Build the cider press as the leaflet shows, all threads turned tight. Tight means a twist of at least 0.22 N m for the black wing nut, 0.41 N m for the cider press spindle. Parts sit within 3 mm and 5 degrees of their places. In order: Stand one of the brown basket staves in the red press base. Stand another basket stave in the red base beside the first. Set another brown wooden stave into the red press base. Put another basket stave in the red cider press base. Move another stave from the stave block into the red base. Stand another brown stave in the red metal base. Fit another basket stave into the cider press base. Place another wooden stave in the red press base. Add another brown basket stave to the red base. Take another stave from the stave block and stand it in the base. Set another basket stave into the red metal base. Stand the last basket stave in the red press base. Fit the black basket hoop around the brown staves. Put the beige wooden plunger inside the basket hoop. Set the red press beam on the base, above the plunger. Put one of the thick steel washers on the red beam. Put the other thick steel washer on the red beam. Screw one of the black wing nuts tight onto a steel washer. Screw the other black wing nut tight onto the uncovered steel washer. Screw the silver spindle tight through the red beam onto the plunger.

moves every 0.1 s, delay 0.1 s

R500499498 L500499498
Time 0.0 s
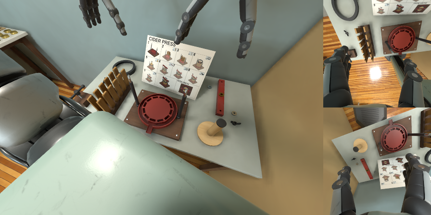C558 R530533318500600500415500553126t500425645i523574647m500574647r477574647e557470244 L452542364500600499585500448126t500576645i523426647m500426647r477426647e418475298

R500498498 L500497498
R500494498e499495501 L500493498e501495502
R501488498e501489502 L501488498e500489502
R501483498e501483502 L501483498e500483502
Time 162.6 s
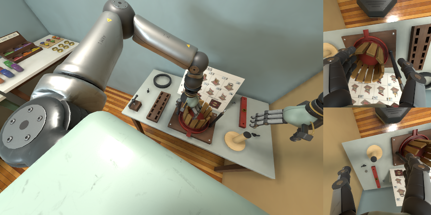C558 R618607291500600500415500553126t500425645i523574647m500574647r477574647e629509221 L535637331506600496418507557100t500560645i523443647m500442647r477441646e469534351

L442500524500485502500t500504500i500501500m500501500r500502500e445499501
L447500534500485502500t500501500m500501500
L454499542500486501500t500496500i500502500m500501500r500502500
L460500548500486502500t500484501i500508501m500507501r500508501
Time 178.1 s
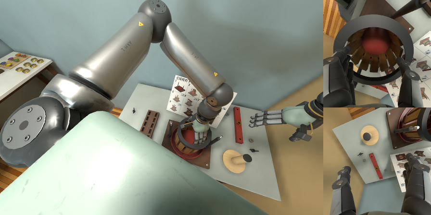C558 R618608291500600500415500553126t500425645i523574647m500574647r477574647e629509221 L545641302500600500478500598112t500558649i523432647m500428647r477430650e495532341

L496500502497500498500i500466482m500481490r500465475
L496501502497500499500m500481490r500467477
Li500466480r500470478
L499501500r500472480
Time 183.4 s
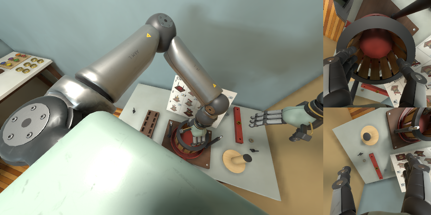C558 R618608291500600500415500553126t500425645i523574647m500574647r477574647e629509221 L545651300500600503478497598095t500557645i523444647m500444647r477444647e499539340

L498500500
hold
Rt500501500i500499500m500499500r500499500 L499499500
R499496492500501500500t500504500i500496500m500496500r500496500 L499490500
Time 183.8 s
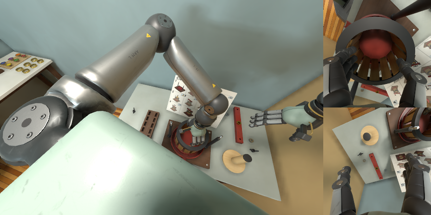C558 R618608291500600500415500553126t500425645i523574647m500574647r477574647e629509221 L545651301500600503478497598095t500557645i523444647m500444647r477444647e499539340

R499493483500502500500t500508500i500492500m500492500r500492500 L499480500
R500495476500503500500t500510500i500490500m500490500r500490500 L497472501
R500500473500504500500t500510500i500490500m500490500r500490500 L493469505e487476503
R500507470500504500500t500508499i500490499m500490499r500490499 L487464516
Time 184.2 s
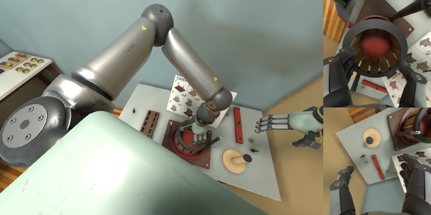C558 R618606284499600500417499556113t500434646i523564647m500564647r477564647e630510215 L544642301500600503478497598095t500557645i523444647m500444647r477444647e497534341

R500514469500504500500t500507499i500490499m500490499r500490499 L480461528
R500524476500504500500t500506500i500489500m500489500r500489500 L474464537499500500500
R499533485500505499500t500507500i500489500m500489500r500489500e509523495 L470468542
R498538491499505499500t500507500i500489500m500489500r500489500e510527502 L469473544499500500500
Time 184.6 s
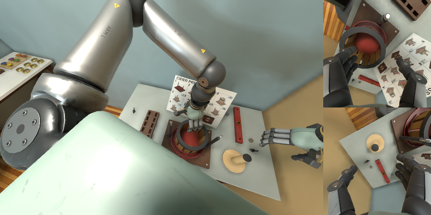C557 R619615273499600501421499561092t500441645i523551647m500551647r477551647e634516205 L535627315500600502478498598095t500557645i523444647m500444647r477444647e481523346

R499539493500505500500t500509500i500488500m500488500r500488500e509530503 L469477545
R500541493500506500500t500509500i500495500m500495500r500495500e508529503 L468478546
R500539494500506500500t500510500i500495500m500495500r500495500e507528503 L468479544
R499538496500505500500t500510500i500496500m500496500r500496500e506531505 L468480545500500500500
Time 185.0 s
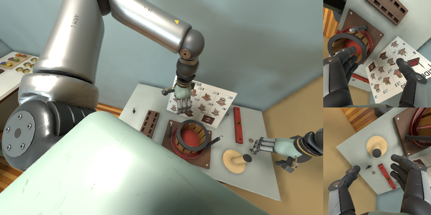C558 R619633269500600500426500567073t500450645i523540647m500540647r477540647e638528204 L523617334500600501478499598095t500557645i523444647m500444647r477444647e458517348

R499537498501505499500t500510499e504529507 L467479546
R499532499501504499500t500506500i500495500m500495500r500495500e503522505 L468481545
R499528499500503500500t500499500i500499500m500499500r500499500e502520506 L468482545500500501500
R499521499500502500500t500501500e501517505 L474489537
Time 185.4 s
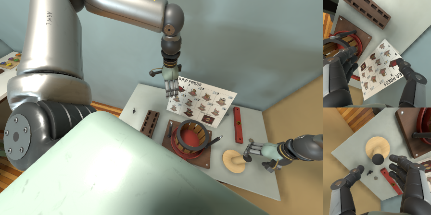C558 R620648268500600500431500572059t500459645i523536647m500536647r477536647e640540206 L509609354501600501478500598095t500557645i523444647m500444647r477444647e440515346

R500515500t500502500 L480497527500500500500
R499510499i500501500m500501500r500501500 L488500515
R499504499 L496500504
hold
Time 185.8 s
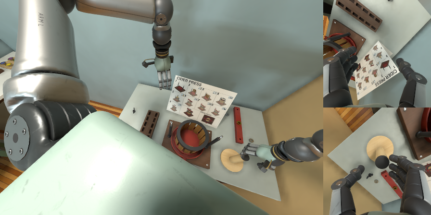C558 R619654268500600500432500573059t500460645i523536647m500536647r477536647e640545207 L502607364501600500478500598095t500557645i523444647m500444647r477444647e433516345

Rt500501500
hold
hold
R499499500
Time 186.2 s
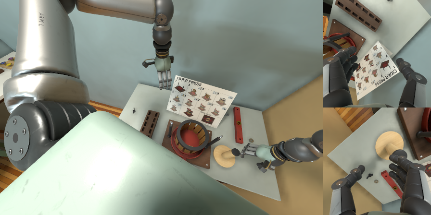C558 R619655268500600500432500573058t500461645i523537647m500537647r477537647e640545208 L502607364500600500478500598095t500557645i523444647m500444647r477444647e433516345

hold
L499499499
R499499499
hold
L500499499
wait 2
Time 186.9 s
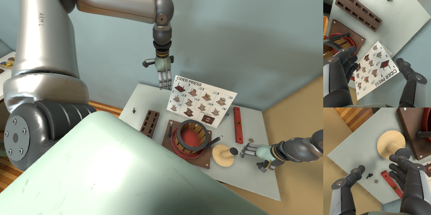C558 R619655268500600500432500573058t500461645i523537647m500537647r477537647e640545208 L503607364500600500478500598095t500557645i523444647m500444647r477444647e433515345

R491490505500495500500
R481482512500489500500
R469487520500485500500
R464499524500484500500
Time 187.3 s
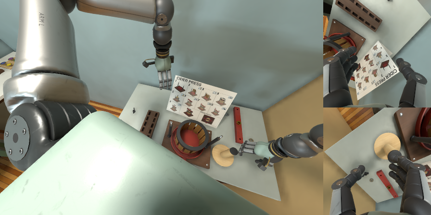C558 R614650272500600500424500566058t500461645i523537647m500537647r477537647e640544211 L503607364500600500478500598095t500557645i523444647m500444647r477444647e433515345

R473509518500488500500e494501536
R487514508500494500500
R496510501
R499505499
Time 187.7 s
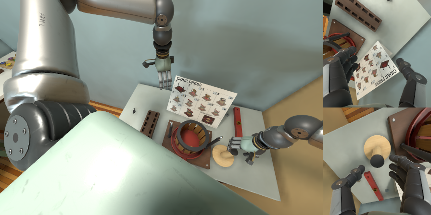C558 R605655278500600500416500554058t500461645i523537647m500537647r477537647e638544224 L503608364500600500478500598095t500557645i523444647m500444647r477444647e434516345

hold
hold
hold
R499511499
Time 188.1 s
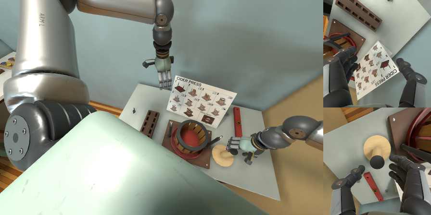C558 R604656279500600500416500554058t500461645i523537647m500537647r477537647e638545225 L503607364500600500478500598095t500557645i523444647m500444647r477444647e433516345

R499523499
R499527499
R499525499
R500515499
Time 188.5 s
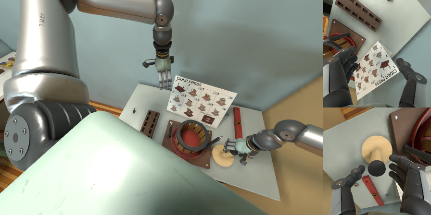C558 R604665279500600500416500554058t500461645i523537647m500537647r477537647e638550227 L503607364500600500478500598095t500557645i523444647m500444647r477444647e433516345

R500504499
hold
Rt500502500i500498500m500498500r500498500
R499499499t500505500i500495500m500495500r500495500
hold
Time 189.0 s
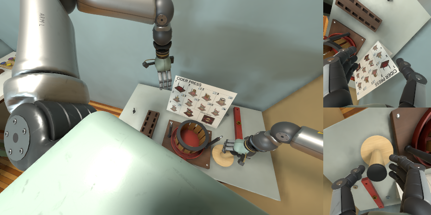C558 R604668279500600500416500554057t500462645i523536647m500536647r477536647e637552227 L503607364500600500478500598095t500557645i523444647m500444647r477444647e433516345

Rt500505500i500495500m500495500r500495500
Rt500505500i500495500m500495500r500495500
Rt500505500i500495500m500495500r500495500
Rt500506500i500495500m500495500r500495500
